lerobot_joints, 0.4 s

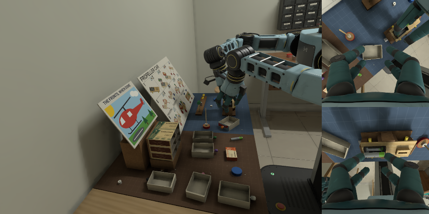R joints 97 -2 -93 67 -63 96 -18, 403 81 80, -34 1 -94, -3 -100 0, 40, tips 18 -30 131, 19 27 131, -19 22 130, -19 -22 130. L joints 87 78 -76 126 -76 77 -78, 413 211 109, 16 -38 -91, -61 -77 21, 45, tips 19 31 131, 19 -30 131, -19 -30 131, -19 31 131. Torso joints 565. Base. Camera 405 947 450, 35 -84 -41, -94 -32 -14
{"right_j1.pos": 97.2, "right_j2.pos": -2.3, "right_j3.pos": -93.1, "right_j4.pos": 66.9, "right_j5.pos": -63.2, "right_j6.pos": 96.0, "right_j7.pos": -18.3, "right_grip.pos": 36, "right_thumb_x.pos": 18.3, "right_thumb_y.pos": -29.9, "right_thumb_z.pos": 131.3, "right_index_x.pos": 18.6, "right_index_y.pos": 26.7, "right_index_z.pos": 131.2, "right_middle_x.pos": -18.6, "right_middle_y.pos": 22.3, "right_middle_z.pos": 130.5, "right_ring_x.pos": -18.6, "right_ring_y.pos": -22.2, "right_ring_z.pos": 130.4, "left_j1.pos": 87.3, "left_j2.pos": 77.6, "left_j3.pos": -75.6, "left_j4.pos": 125.8, "left_j5.pos": -76.2, "left_j6.pos": 76.9, "left_j7.pos": -77.8, "left_grip.pos": 40, "left_thumb_x.pos": 18.6, "left_thumb_y.pos": 30.7, "left_thumb_z.pos": 131.2, "left_index_x.pos": 18.6, "left_index_y.pos": -30.5, "left_index_z.pos": 131.2, "left_middle_x.pos": -18.6, "left_middle_y.pos": -30.4, "left_middle_z.pos": 131.3, "left_ring_x.pos": -18.6, "left_ring_y.pos": 30.5, "left_ring_z.pos": 131.2, "t1.pos": 565.3, "forward.pos": 0.0, "left.pos": 0.0, "turn_left.pos": 0.0}

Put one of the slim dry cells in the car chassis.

{"right_j1.pos": 96.4, "right_j2.pos": -2.1, "right_j3.pos": -93.6, "right_j4.pos": 67.5, "right_j5.pos": -63.8, "right_j6.pos": 95.1, "right_j7.pos": -18.3, "right_grip.pos": 22, "right_thumb_x.pos": 19.0, "right_thumb_y.pos": -27.6, "right_thumb_z.pos": 130.9, "right_index_x.pos": 18.6, "right_index_y.pos": 22.3, "right_index_z.pos": 130.4, "right_middle_x.pos": -18.6, "right_middle_y.pos": 23.0, "right_middle_z.pos": 130.8, "right_ring_x.pos": -18.6, "right_ring_y.pos": -22.5, "right_ring_z.pos": 130.4, "left_j1.pos": 87.3, "left_j2.pos": 77.6, "left_j3.pos": -75.6, "left_j4.pos": 125.8, "left_j5.pos": -76.2, "left_j6.pos": 76.9, "left_j7.pos": -77.8, "left_grip.pos": 40, "left_thumb_x.pos": 18.6, "left_thumb_y.pos": 30.3, "left_thumb_z.pos": 130.9, "left_index_x.pos": 18.6, "left_index_y.pos": -30.5, "left_index_z.pos": 131.3, "left_middle_x.pos": -18.6, "left_middle_y.pos": -30.5, "left_middle_z.pos": 131.3, "left_ring_x.pos": -18.6, "left_ring_y.pos": 30.6, "left_ring_z.pos": 131.3, "t1.pos": 565.3, "forward.pos": -0.1, "left.pos": 0.1, "turn_left.pos": 0.0}
